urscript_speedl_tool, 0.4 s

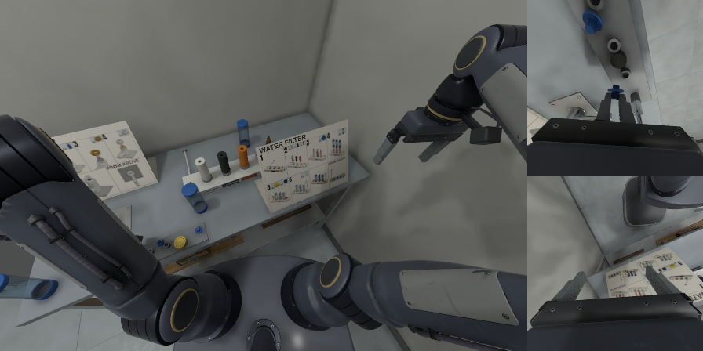R 345 326 297, 0 100 0, -100 0 -7, 110. L -503 647 158, -30 95 3, -7 1 -100, 13. Base. Camera 720, 0 80 59, 100 0 0

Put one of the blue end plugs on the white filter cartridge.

speedl(in_tool([-0.002, -0.001, 0.001, 0.00, 0.00, 0.00]), a=5) # right
rq_move(0) # right
speedl(in_tool([0.074, -0.180, -0.114, 0.13, -0.37, 0.34]), a=5) # left
rq_move(254) # left
set_base([0.000, 0.000, 0.000])
